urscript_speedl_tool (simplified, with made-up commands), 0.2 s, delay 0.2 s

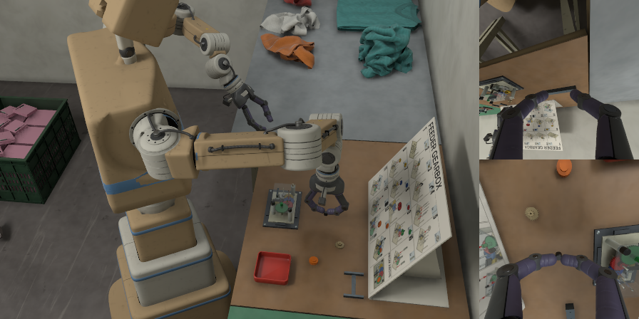R 164 1144 1045, 1 100 0, -95 0 32, 5, tips 0 -12 130, 0 10 131. L 12 1088 1395, 58 76 -28, 43 0 90, 35, tips 0 26 146, 0 -25 147. Base. Camera 1196, -4 66 75, 100 7 0

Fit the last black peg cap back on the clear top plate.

right: speedl(in_tool([-0.095, 0.208, -0.053, -0.01, 0.00, 0.69]), a=5)
right: rq_move(255)
right: set_thumb([0.000, 0.000, 0.000])
right: set_index([0.000, 0.000, 0.000])
left: speedl(in_tool([0.002, 0.003, -0.001, 0.00, 0.00, 0.00]), a=5)
left: rq_move(185)
left: set_thumb([0.000, 0.000, 0.000])
left: set_index([0.000, 0.000, 0.000])
set_base([0.000, 0.000, 0.00])
